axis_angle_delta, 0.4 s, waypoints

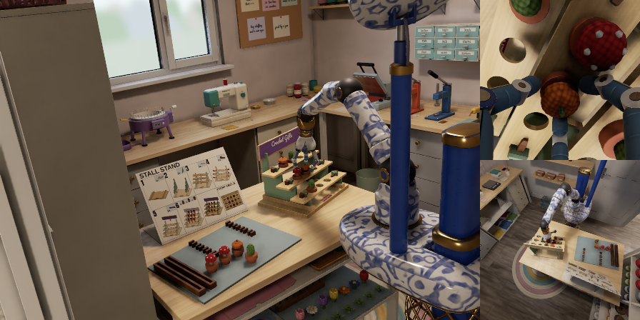R 604 -87 945, 6 4 -100, 97 24 7, 47, tips 0 -31 147, 27 16 147, -27 15 147. Base. Camera -786 1147 1661, 79 -51 -33, -57 -82 -10

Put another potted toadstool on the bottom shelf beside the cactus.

position: -0.7 4.4 4.9; rotation: -0.08 -0.23 -0.97 1.0; gripper: 4.7; thumb: 0.0 0.0 0.0; index: 0.0 0.0 0.0; middle: -0.1 0.0 0.0
